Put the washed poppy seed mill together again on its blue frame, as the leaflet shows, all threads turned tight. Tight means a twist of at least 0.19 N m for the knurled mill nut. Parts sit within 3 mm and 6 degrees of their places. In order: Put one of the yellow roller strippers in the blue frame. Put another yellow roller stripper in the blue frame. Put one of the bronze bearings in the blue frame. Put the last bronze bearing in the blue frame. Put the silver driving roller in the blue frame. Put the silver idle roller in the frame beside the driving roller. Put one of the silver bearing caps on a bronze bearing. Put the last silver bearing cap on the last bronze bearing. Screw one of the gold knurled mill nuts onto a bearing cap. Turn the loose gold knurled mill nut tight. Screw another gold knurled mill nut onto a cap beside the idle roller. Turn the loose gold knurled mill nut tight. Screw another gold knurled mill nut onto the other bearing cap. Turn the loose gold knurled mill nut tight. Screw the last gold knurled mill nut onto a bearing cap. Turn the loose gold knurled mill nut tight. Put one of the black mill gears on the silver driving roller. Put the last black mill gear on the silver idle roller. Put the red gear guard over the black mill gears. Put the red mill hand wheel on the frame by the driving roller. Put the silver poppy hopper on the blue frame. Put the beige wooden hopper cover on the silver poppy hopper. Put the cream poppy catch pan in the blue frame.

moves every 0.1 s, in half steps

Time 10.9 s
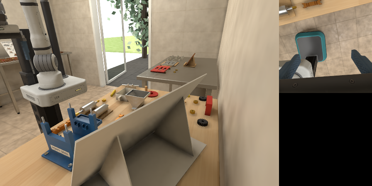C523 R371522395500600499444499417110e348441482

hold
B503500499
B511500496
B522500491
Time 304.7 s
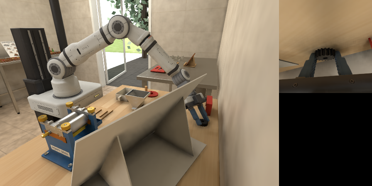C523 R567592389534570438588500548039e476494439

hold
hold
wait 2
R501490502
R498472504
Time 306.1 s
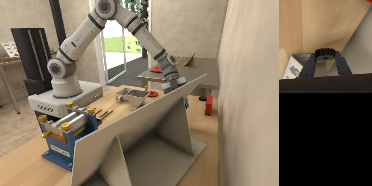C523 R542577397521574437589458481039e461472444

R403480501518582455500
R403482501515582454500
R403484499513582454500
R402484497510582453500
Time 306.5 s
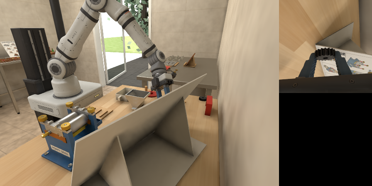C523 R522573398511576436547439436039e451463445

R402486497505582453500
R403486494504582455500
R403486494501582454500
R402486493500582452500
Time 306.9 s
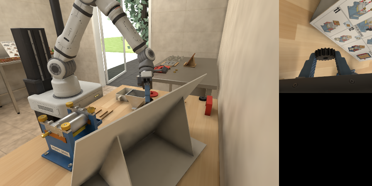C523 R503570397499576435484436425039e442457446

R403488494495582453500
R404490491493582452500
R404490489490580452500
R404492489488580453500
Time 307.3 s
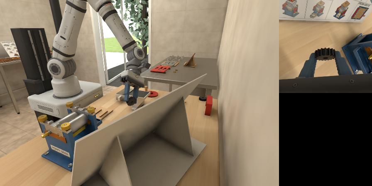C523 R483568396488575435428448454039e434452446

R404492489484580453500
R403494487481578453500
R404494484478576452500
R401496481478576452500
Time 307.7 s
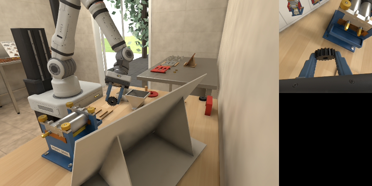C523 R463567394477572435403476506039e426448445

R403500475479564461500
R405506469483550470500
R426512467489528483500
R456516469495512492500
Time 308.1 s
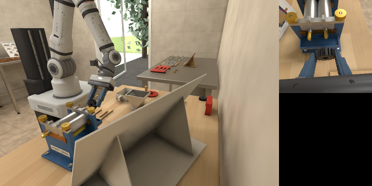C523 R445568389470570435409500542039e420447442

R482512480
R496504493500500500500
hold
hold
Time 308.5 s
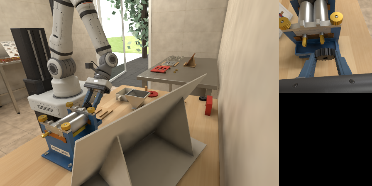C523 R442570386470570435410501543039e421447441

hold
R499500484
R497500473
R495502470
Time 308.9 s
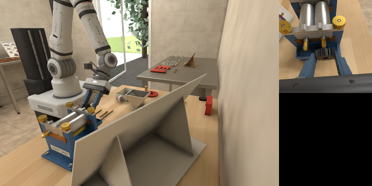C523 R442570383470570435410501543039e421447440

R494500480
R493500486
R493498486
R493500486
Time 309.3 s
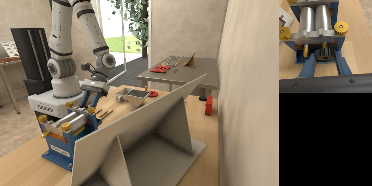C523 R441570379470570435410501543039e420447438

R492498484
R493498486
R493498486
hold
